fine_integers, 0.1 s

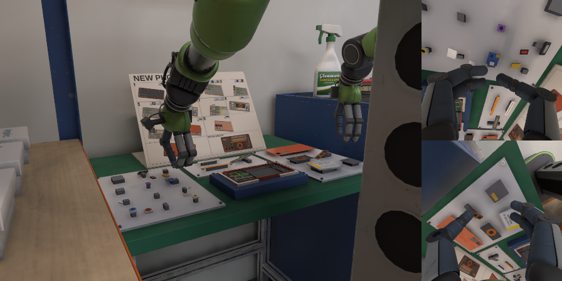R 298 -291 87, 0 0 -100, -87 50 0, 65, tips 0 -42 146, 12 40 147, -12 40 147. L 385 183 46, 5 1 -100, 99 14 5, 13, tips 0 16 129, 12 -15 131, -12 -15 131. Base. Camera -282 428 271, 87 -44 -23, -46 -89 -2
29753,-29142,8679,-15688,27198,-13,6493,0,-4179,14555,1151,4029,14674,-1151,4019,14673,38549,18314,4566,20400,23398,628,1341,0,1558,12894,1151,-1472,13063,-1152,-1514,13055,0,0,0

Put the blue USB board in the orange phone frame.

29770,-29159,8669,-15689,27199,-12,6530,0,-4208,14556,1152,4009,14669,-1151,4044,14638,38528,18287,4325,20396,23408,657,1391,0,1609,12931,1152,-1477,13103,-1151,-1519,13095,0,-4,1
